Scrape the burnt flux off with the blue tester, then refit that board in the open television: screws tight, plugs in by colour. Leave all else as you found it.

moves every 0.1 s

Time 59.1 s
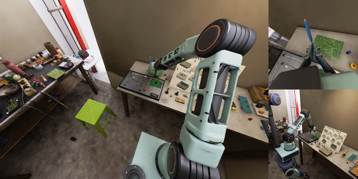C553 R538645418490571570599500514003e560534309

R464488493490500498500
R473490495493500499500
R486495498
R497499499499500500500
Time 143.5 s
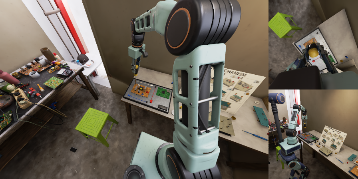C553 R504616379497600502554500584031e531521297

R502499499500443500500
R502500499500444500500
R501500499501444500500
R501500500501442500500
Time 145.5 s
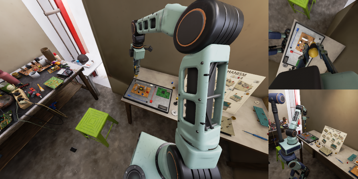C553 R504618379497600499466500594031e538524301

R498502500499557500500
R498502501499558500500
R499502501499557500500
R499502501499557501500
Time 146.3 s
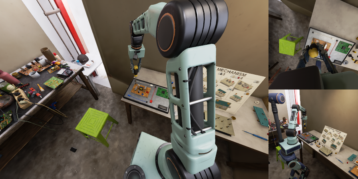C553 R504618380500600504600499510031e526522297

R501502501500557501500
R500502501499557500500
R500502501499556500500
R501503501500557500500
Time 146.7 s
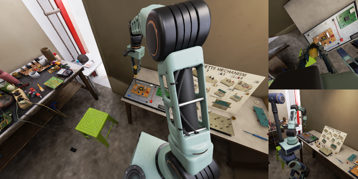C553 R504618380503600502573500431031e520523297

R502503500500557500500
R502503500500557500500
R501503500500554500500e485506500
R501503500500533500500
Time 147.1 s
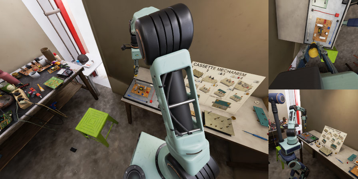C553 R505618380503600500502500400031e515525297

R500503501500511500500
hold
hold
R500498500
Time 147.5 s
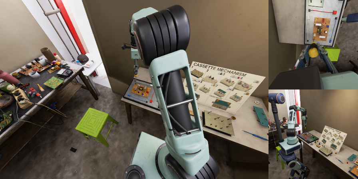C553 R505618380503600500497500400031e514526297

R500494500501496500500
R499493500501476500500
R498496500500454500500
R499499500500444499500
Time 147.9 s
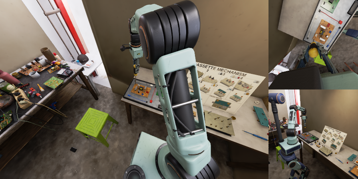C553 R504616380503600501532500405031e516524296

R499500500500444499500
R498499499500444500500
R499500499500443500500
R499500499500442500500
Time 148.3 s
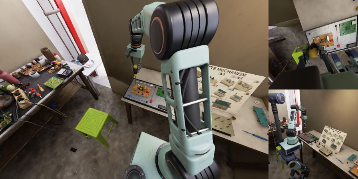C553 R504616380501600503596500472031e522522296

R499499498500442500500
R499499498500443500500
R500500499500443500500
R501500499500444500500e510500503
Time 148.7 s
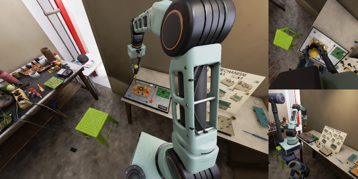C553 R504616379498600503584500554031e528521297

R501500498500443500500
R501499498500443500500
R501500499500444500500
R501500500500442500500
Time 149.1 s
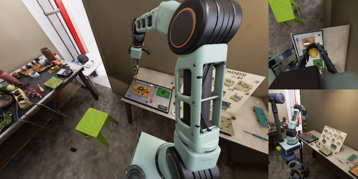C553 R504616379497600500515500599031e533522299

R501500500501442500500
R502499499501442500500
R502500499500443500500
R501500501500443500500
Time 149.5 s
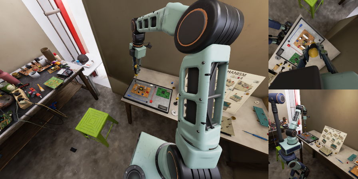C553 R505616379498600498434500575031e539524301

R501500501500443500500
R501499501501444500500
R501500501501447500500
R501502501500467500500
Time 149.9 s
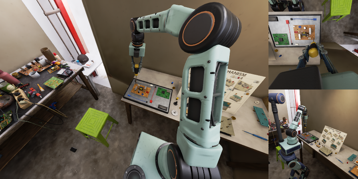C553 R505616379500600497400500507031e543526304

R500505500500489500500
R500506500500498501500
R500505500500504500500
R499503499500524500500
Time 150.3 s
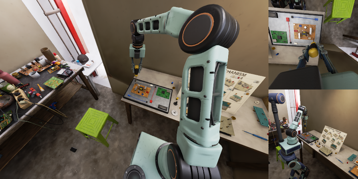C553 R505618379500600497400500509031e544527305

R499501499500545500500
R499501499500555500500
R498501499499557500500
R498501499499557500500
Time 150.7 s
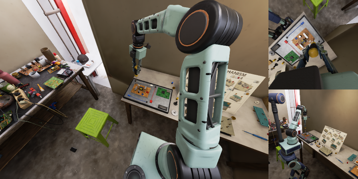C553 R505618379498600498430500572031e540525303

R498501499499556500500e485495493
R498501500499556500500
R498502500499556500500
R498502500499556500500
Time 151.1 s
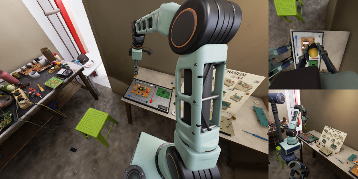C553 R504618379497600501508499600031e534522299

R499502501499557500500
R499502501499557500500
R499502501499557501500
R499502501499557501500
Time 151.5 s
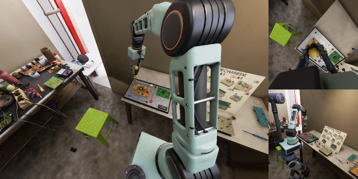C553 R504618379498600504586500551031e529522297

R499502502499557500500
R499502502499558500500
R500502501500557501500
R501502501500557501500
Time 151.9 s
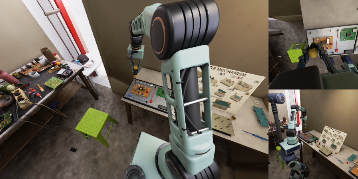C553 R504618380501600504594500467031e523522296

R501503501500557501500
R501503501500557500500
R501503501500557500500
R501503501500556500500e484507500
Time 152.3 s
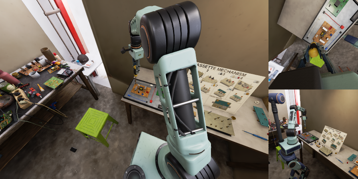C553 R504618380503600502547500411031e517524297

R501503500500553500500
R501503500500534500500
hold
hold
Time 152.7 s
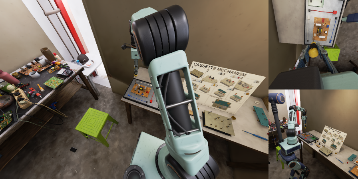C553 R505618380503600500497500400031e513526297

hold
R500498500
R500494500500496500500
R499493500500476500500
R498496500501454500500
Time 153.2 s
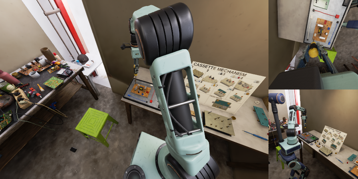C553 R505616380503600500512500401031e514525296

R498499500501444500500
R499500500500444500500
R499499500500443500500
R499500499500444500500
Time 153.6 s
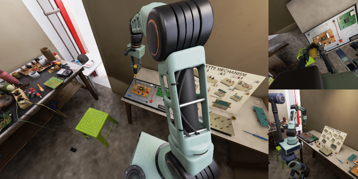C553 R504616380502600503582500443031e520523296

R499500498500443500500
R499499498500444500500
R499499499500443500500
R500500499500443500500
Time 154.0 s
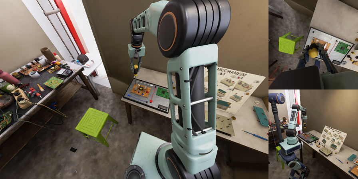C553 R503616379499600503594500535031e526522296

R500500498500442500500e510499502
R501500498501443500500
R500499498501442500500
R502500499500443500500
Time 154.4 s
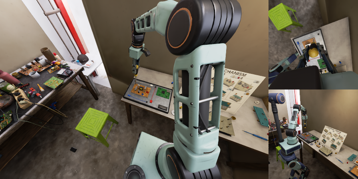C553 R504616379497600501534500594031e532521298

R502500500500444500500
R501500500501444500500
R501499500501442500500
R502499500500443500500
